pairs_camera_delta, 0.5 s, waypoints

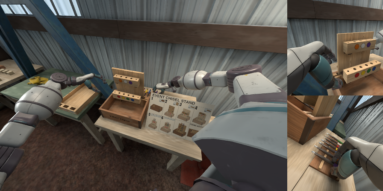R 141 -16 1018, -24 63 74, -92 -40 4, 18, tips 21 39 153, 30 77 155, 6 77 154. L -337 -74 763, 63 52 57, -37 85 -37, 69, tips 21 -13 153, 30 -102 154, 6 -103 154. Base. Head -32 44. Camera 735, 0 -72 -69

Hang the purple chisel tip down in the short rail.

R: position x=-7 y=-2 z=+1 rotation rx=-0.5 ry=+0.4 rz=+0.4 thumb thumb_x=+0 thumb_y=+0 thumb_z=+0 index index_x=+0 index_y=+0 index_z=+0 middle middle_x=+0 middle_y=+0 middle_z=+0 | L: grip=+1 thumb thumb_x=+0 thumb_y=+0 thumb_z=+0 index index_x=+0 index_y=+0 index_z=+0 middle middle_x=+0 middle_y=-1 middle_z=+0 | base forward=+0 left=+0 turn_left=+0.0
